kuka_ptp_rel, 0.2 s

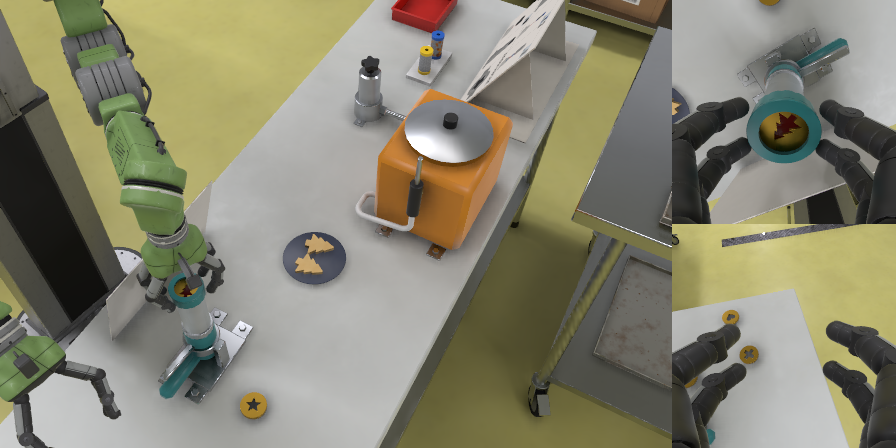R joints 14 -14 76 62 35 -86 105, 668 -308 275, 79 -3 -61, -5 -100 0, 66, tips 18 -41 147, 18 41 147, -18 41 147, -18 -41 146. L joints -26 35 60 15 123 143 -141, 586 -49 234, 0 0 -100, -36 -93 0, 54, tips 18 35 146, 18 -35 146, -18 -35 146, -18 35 146. Torso joints 763. Base. Camera 1144 -365 1187, -38 48 -80, 78 62 0

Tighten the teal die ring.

R: GRIP(66.3)
L: PTP_REL {A1 -0.18, A2 0.65, A3 -3.69, A4 4.67, A5 -3.75, A6 4.07, A7 20.66}
L: GRIP(54.3)
